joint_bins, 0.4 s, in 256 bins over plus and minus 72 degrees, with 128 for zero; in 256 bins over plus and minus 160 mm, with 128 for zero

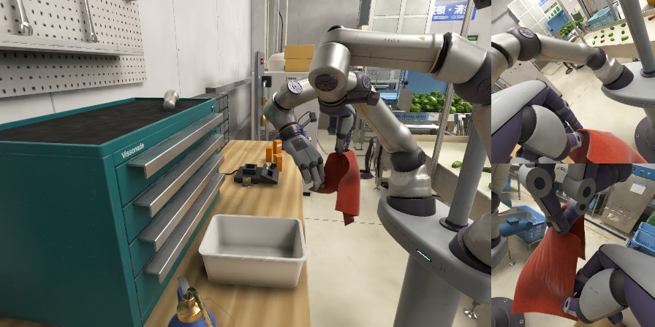R joints -24 44 64 23 82 -64, 455 11 145, -34 -1 -94, -4 100 0, 0, tips 17 42 137, 23 56 138, 6 51 138, -11 28 71. L joints -26 34 60 27 101 -93, 409 32 255, -8 -11 -99, 58 80 -13, 0, tips 18 -46 135, 23 -61 138, 6 -58 136, -11 -28 70. Camera 747 703 464, -12 -94 -33, -99 12 -1

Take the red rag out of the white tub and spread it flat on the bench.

131 115 146 121 112 145 1 128 128 128 128 128 128 128 128 128 128 128 128 127 127 130 128 122 129 0 128 128 128 128 128 128 128 128 128 128 128 128
